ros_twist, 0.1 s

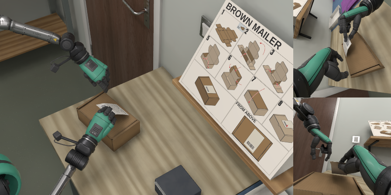R 549 -68 946, 77 52 -36, 51 -17 84, 0, tips 14 38 124, 17 49 125, 6 44 67, -10 41 60, -22 40 55. L 598 35 951, 23 5 -97, -18 98 1, 25, tips 15 -19 125, 15 -75 125, 6 -44 75, -10 -40 66, -21 -39 60. Base. Camera 33 -894 2083, 44 51 -74, 75 -66 -1

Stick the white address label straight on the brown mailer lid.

right_twist: {linear: {x: 0.000, y: 0.014, z: -0.028}, angular: {x: 0.08, y: -0.24, z: 0.04}}
right_gripper: {position: 0.000}
right_thumb: {thumb_x: 0.000, thumb_y: 0.000, thumb_z: 0.000}
right_index: {index_x: 0.000, index_y: 0.000, index_z: 0.000}
right_middle: {middle_x: 0.000, middle_y: 0.000, middle_z: 0.000}
right_ring: {ring_x: 0.000, ring_y: 0.000, ring_z: 0.000}
right_little: {little_x: 0.000, little_y: 0.000, little_z: 0.000}
left_twist: {linear: {x: 0.020, y: -0.024, z: -0.023}, angular: {x: 0.49, y: 0.10, z: 0.00}}
left_gripper: {position: 0.025}
left_thumb: {thumb_x: 0.000, thumb_y: 0.000, thumb_z: 0.000}
left_index: {index_x: 0.000, index_y: 0.000, index_z: 0.000}
left_middle: {middle_x: 0.000, middle_y: 0.000, middle_z: 0.000}
left_ring: {ring_x: 0.000, ring_y: 0.000, ring_z: 0.000}
left_little: {little_x: 0.000, little_y: 0.000, little_z: 0.000}
cmd_vel: {linear: {x: 0.000, y: 0.000}, angular: {z: 0.00}}
